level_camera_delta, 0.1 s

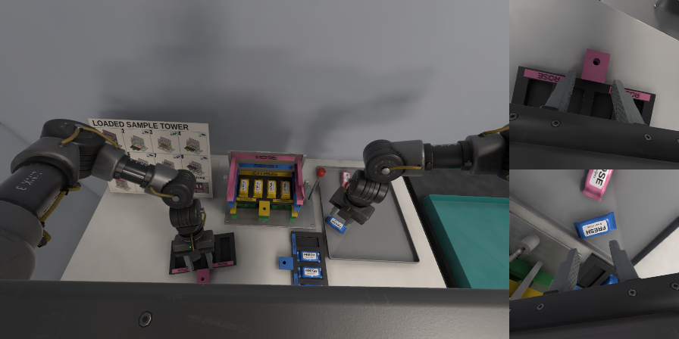R 287 674 263, 1 100 0, 73 -1 -68, 42. L -170 724 122, 7 87 -50, -99 1 -14, 50. Base. Head 1 56. Camera 772, 0 83 56, 100 0 0

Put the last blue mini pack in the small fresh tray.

R503510500500462501500 L501500500 B500500500
